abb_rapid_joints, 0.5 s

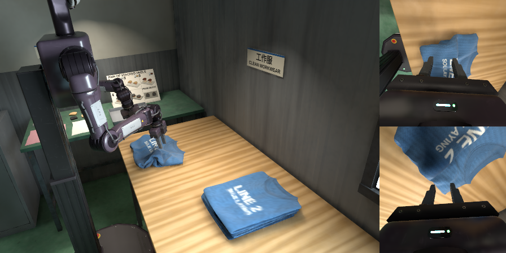R joints 3 4 -43 91 1 -85 86, 397 12 122, 14 0 -99, 68 72 10, 36. L joints -27 40 -2 121 -61 -57 -8, 312 265 154, 22 0 -98, 97 -8 22, 47. Torso joints 944. Base. Camera 98 -1240 842, 31 84 -44, 92 -38 -6
T_ROB_R: MoveAbsJ [3.1,4.2,-43.0,91.2,0.7,-84.6,86.1], vmax, fine, tool0;
T_ROB_R: g_MoveTo 36.3;
T_ROB_L: MoveAbsJ [-27.4,39.9,-1.8,121.0,-60.7,-57.2,-8.3], vmax, fine, tool0;
T_ROB_L: g_MoveTo 46.6;
Set_torso [943.9];
Set_base [0.0,0.0,0.0];

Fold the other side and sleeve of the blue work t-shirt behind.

T_ROB_R: MoveAbsJ [11.3,-3.6,-32.1,74.6,-11.6,-82.5,69.6], vmax, fine, tool0;
T_ROB_L: MoveAbsJ [-16.1,42.3,-3.4,116.2,-77.2,-53.6,3.4], vmax, fine, tool0;
T_ROB_L: g_MoveTo 39.5;
